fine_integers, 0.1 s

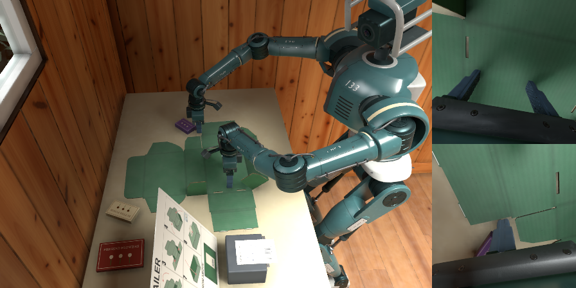R 586 -212 19, -1 1 -100, 1 100 1, 0. L 487 45 15, 1 0 -100, -1 -100 0, 86. Base. Camera 576 943 1023, -4 -73 -69, -100 7 -2
58624,-21241,1930,-120,-31331,-104,0,48662,4524,1480,-31402,203,-170,8589,0,0,0

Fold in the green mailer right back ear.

58802,-21157,730,-123,-31379,-64,0,48400,4728,-12,-31227,277,-52,8633,-8,2,0
